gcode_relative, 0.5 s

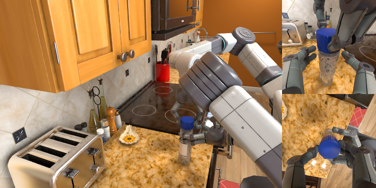R 414 -107 199, 0 0 -100, -95 -32 0, 44, tips 0 -31 145, 12 30 147, -12 30 147. L 409 -108 150, 96 -20 -20, -20 -98 0, 66, tips 0 42 146, 12 -41 147, -12 -41 147. Camera 282 602 610, 39 -84 -38, -91 -41 -4

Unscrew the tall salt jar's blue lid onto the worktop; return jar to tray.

T1 G91 G1 X0.2 Y-0.1 Z0.0 A-0.1 B0.1 C-47.7 S28.8
T2 G91 G1 X0.0 Y0.0 Z0.0 A0.0 B0.0 C0.0 S66.0
